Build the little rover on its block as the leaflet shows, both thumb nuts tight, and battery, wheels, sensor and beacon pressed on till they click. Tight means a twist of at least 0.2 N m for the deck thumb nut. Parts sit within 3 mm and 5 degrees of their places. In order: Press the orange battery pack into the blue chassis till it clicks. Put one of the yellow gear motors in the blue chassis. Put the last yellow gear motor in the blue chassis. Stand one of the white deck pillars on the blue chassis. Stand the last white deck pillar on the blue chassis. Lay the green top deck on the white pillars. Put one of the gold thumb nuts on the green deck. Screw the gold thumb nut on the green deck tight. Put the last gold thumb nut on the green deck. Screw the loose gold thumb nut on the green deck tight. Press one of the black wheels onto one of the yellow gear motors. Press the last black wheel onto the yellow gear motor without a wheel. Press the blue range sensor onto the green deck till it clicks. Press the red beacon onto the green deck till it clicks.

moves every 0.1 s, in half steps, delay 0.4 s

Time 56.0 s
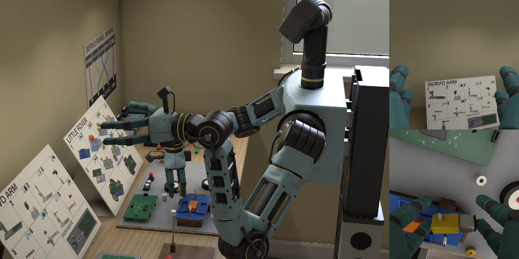C522 R486726683513599500493501600056t519464631i519536631m481537631r481463631e539684729 L460624569407507537537497593111t519566631i519434631m481434631r481566631e529694553

Rm500492499r500508499
hold
Rr500509499
hold
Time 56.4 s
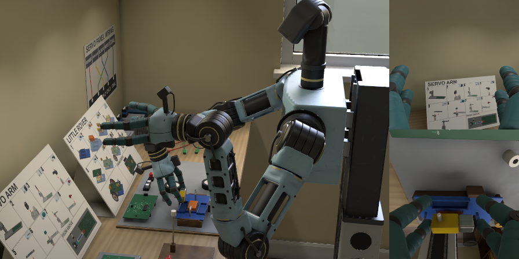C522 R486725673539592495515499599056t519464631i519536631m481537631r481462631e529677719 L460624569407507537537497593111t519566631i519434631m481434631r481566631e529694553

hold
Rr500509499
hold
Rm500491499r500510499
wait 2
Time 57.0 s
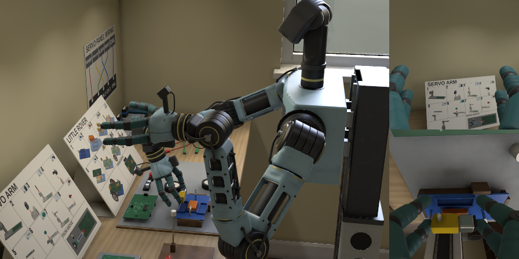C522 R486725673540591494516500599056t519464631i519536631m481537631r481463631e529676718 L460624569407507537537497593111t519566631i519434631m481434631r481566631e529694553

R505516504e501498504
R506530505e500496507
R506538505498502501500e499500506
R503532505r500511498
R502528503
R503524500m500490499
R503518500
hold
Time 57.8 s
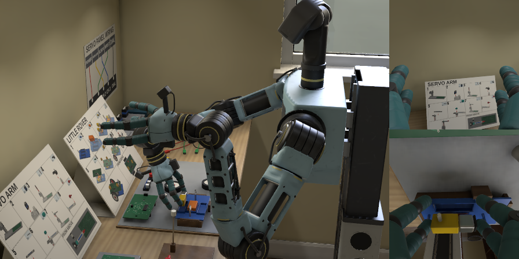C522 R487730673540591494517500599056t519464631i519536631m481537631r481463631e529676719 L460624569407507537537497593111t519566631i519434631m481434631r481566631e529694553

R501504502500500500500r500511499
hold
Rm500489499
hold
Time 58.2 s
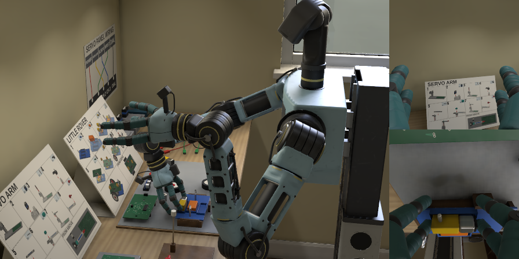C522 R487733673540591493517500599056t519464631i519536631m481537631r481463631e529677719 L460624569407507537537497593111t519566631i519434631m481434631r481566631e529694553

Rt500489500i500511500m500501501r500500501
Rm500503501r500498501
Rm500505501r500496501
Rm500505500r500495500
Rm500507500r500494500
